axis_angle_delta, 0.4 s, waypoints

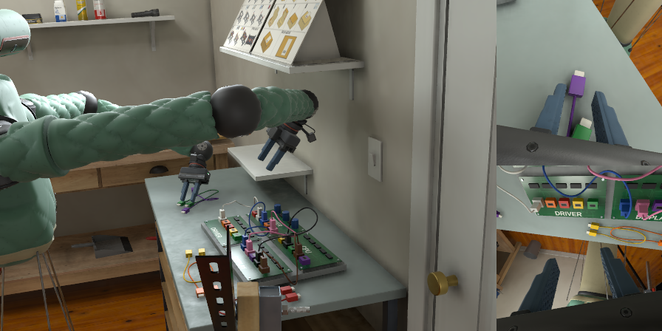R 804 11 274, -53 21 -82, 10 -95 -30, 50. L 632 438 46, -45 -55 -71, -77 63 0, 32. Base. Camera 262 -1561 745, 28 92 -28, 95 -31 -5

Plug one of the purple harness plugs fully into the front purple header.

right position: 0.0 0.0 0.0
left position: -1.3 -2.1 -3.0; rotation: 0.66 -0.09 -0.75 0.8
